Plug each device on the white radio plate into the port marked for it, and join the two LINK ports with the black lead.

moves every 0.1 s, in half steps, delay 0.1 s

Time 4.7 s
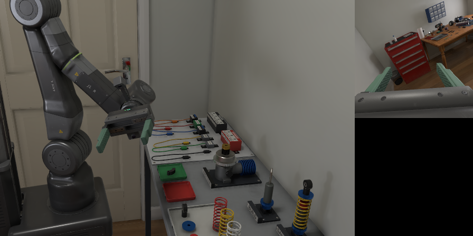C523 R471593423495516401404527509088e405526492

R615522568510464507489
R608522575509466505500
R601522582507466507488
R596522591509466508500
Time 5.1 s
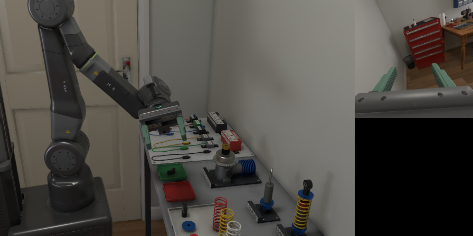C523 R496598438519522404404522486066e416525490

R587520597509468508489
R579520603506468508500
R574520609506468508490
R564520613507468510500
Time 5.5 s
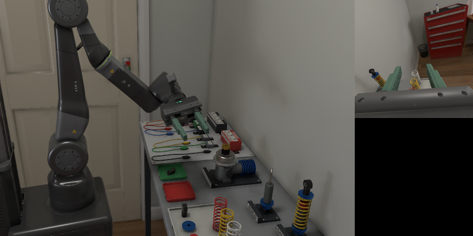C523 R517603463542530414409517462043e427526494

R556520617506468508492
R547520620506468508500
R540520621506468508493
R532518625505470510500
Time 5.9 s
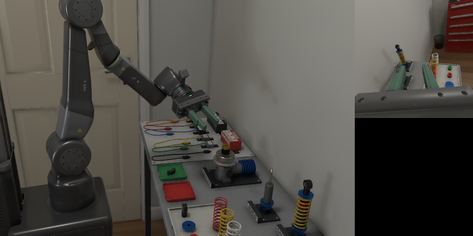C523 R526607486557536426418513444028e432527498

R522518626505470510495
R514518630503470508500
R505518627503470508500
R497518628503470508500
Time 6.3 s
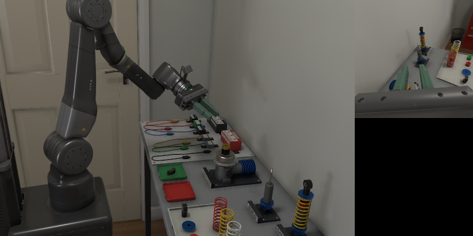C523 R531612518570542443434509425023e436529508

R490518626503470508500
R481518627502472510500
R474516626502472510497
R465516623503472508497
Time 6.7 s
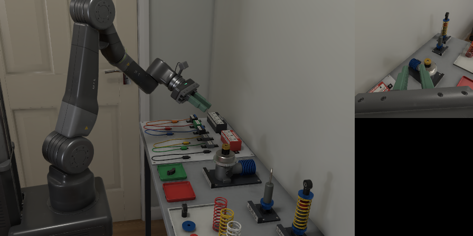C523 R527616547578548459451506413023e436531517

R460516621502472510500
R452518617500472508500
R445520613500472508500
R439522607500472508500
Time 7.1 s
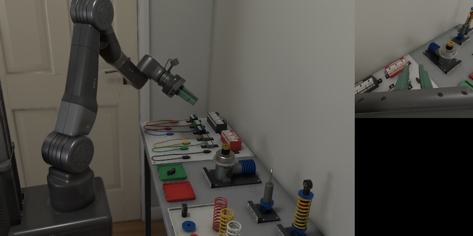C523 R518620570581553474468504405020e434532524

R433524605500474508500
R428530599500474508500
R425536594500474508500
R420542587499474507500
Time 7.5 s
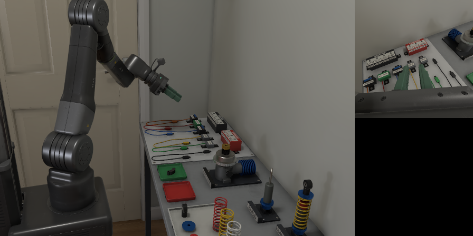C523 R501627597581558492490502401020e428536535

R417546581499476507500
R415552577499476507500
R419558567499478507500
R440570545500484506500
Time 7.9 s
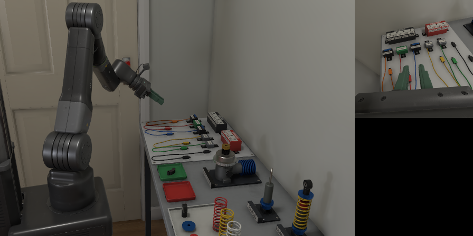C523 R482639614578562506507500400020e422541546

R466580523500490503500
R486574509
R497560500
R500534497
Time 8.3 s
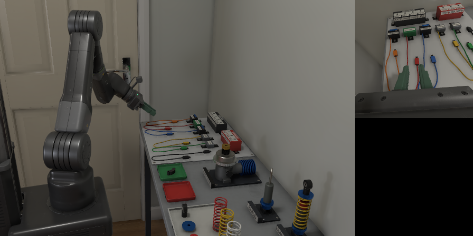C523 R477655618577563509512500401020e422548556

hold
hold
hold
R501498499
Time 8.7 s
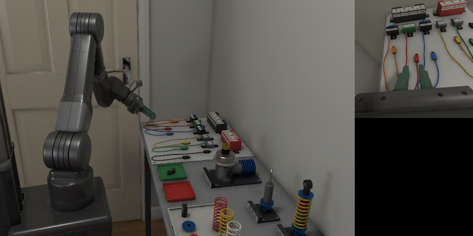C523 R477657617577563509512500401020e422549557

hold
hold
R501496499
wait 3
R515512495
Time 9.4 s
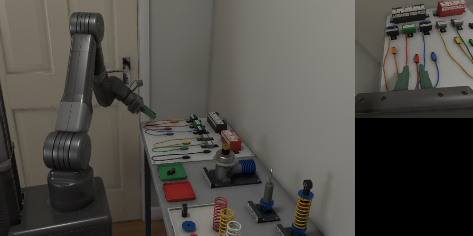C523 R477656618577563509512500401020e422548557

R532524494
R542532495499502501500
R544534497
R540532498500502500500
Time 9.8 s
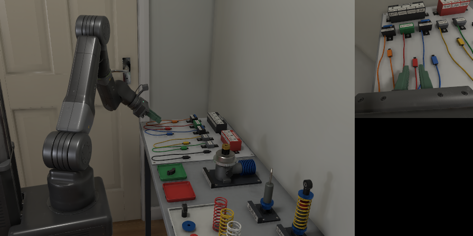C523 R486663617577564508511499401020e428552560

R532528497
R524522498
R517516499
R511510500
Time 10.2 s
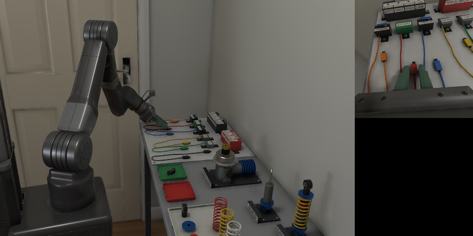C523 R491668617577563507510499401020e432556563

R507508498
hold
hold
R499498499501500499480
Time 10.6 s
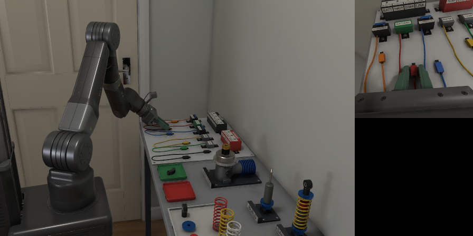C523 R493670617577563507510499401020e434557564

hold
hold
hold
hold
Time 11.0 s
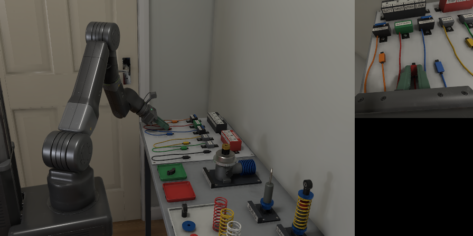C523 R493670617577563508510500401013e433557565

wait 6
R497498497
hold
R500498497
hold
R500494497
R501468499
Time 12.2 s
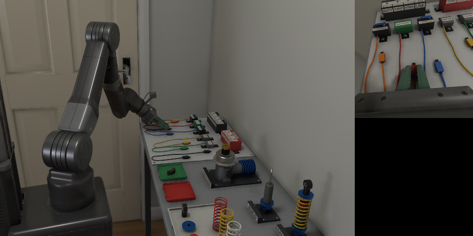C523 R493670617577563508510500401013e433557564

R507440501500502503500
R519432506499516516500
R529440513500528530500
R536454520502534537500
